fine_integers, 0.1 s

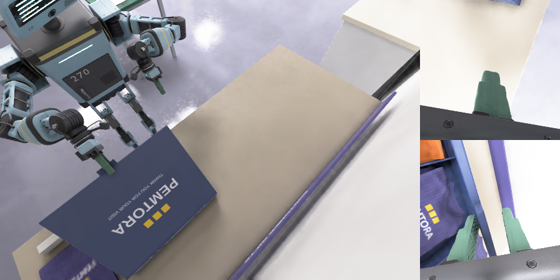R 727 -164 1214, 78 -1 -62, 62 1 78, 33. L 470 207 1107, 49 0 -87, -87 0 -49, 0. Base. Camera 1147 -13 1850, -37 25 -89, 66 75 -6
72705,-16437,121449,16790,16821,7997,3250,47020,20656,110694,-19363,19347,-5106,0,0,0,0

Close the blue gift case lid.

71292,-16407,120152,16858,16832,8063,3551,46898,19736,109078,-19184,19184,-5299,310,0,0,0
